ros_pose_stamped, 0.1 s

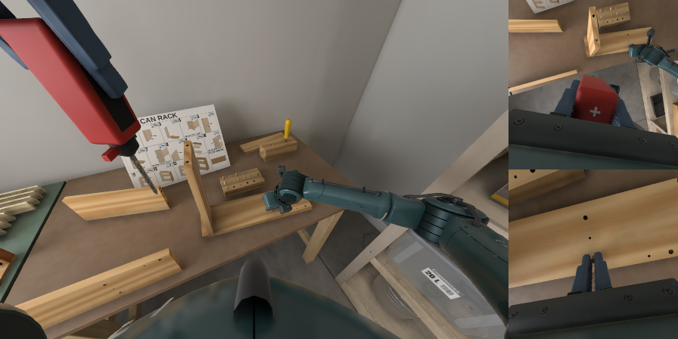R 484 -77 52, 36 11 -93, 29 -96 0, 6. L 296 166 520, 28 -4 -96, -8 -100 2, 42. Base. Head 0 42. Camera 113 0 568, 74 0 -67, 0 -100 0
right_pose: {position: {x: 0.4841, y: -0.0766, z: 0.0521}, orientation: {x: -0.971, y: -0.144, z: -0.188, w: 0.027}}
right_gripper: {position: 0.0062}
left_pose: {position: {x: 0.2960, y: 0.1658, z: 0.5200}, orientation: {x: 0.989, y: -0.037, z: 0.142, w: 0.016}}
left_gripper: {position: 0.0418}
base: {forward: 0.0000, left: 0.0000, turn_left: 0.000}
head: {pan: -0.001, tilt: 0.735}

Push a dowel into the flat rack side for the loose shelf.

right_pose: {position: {x: 0.4842, y: -0.0766, z: 0.0441}, orientation: {x: -0.971, y: -0.144, z: -0.189, w: 0.027}}
right_gripper: {position: 0.0003}
left_pose: {position: {x: 0.2956, y: 0.1656, z: 0.5208}, orientation: {x: 0.989, y: -0.037, z: 0.142, w: 0.016}}
left_gripper: {position: 0.0319}
base: {forward: 0.0000, left: -0.0002, turn_left: 0.000}
